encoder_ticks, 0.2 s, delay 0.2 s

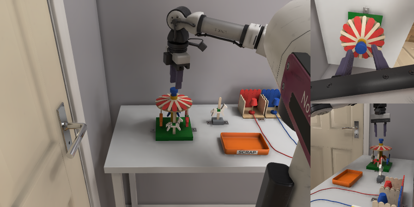R joints -3 107 -85 74 -77 96 137, 696 403 1010, 5 4 -100, -85 -53 -6, 41. Torso joints 581. Camera -132 267 1383, 85 22 -48, 24 -97 -2
2014,3262,1078,2887,1168,3141,3602,41,581

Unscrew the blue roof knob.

1983,3237,1051,2843,1171,3152,3583,38,581
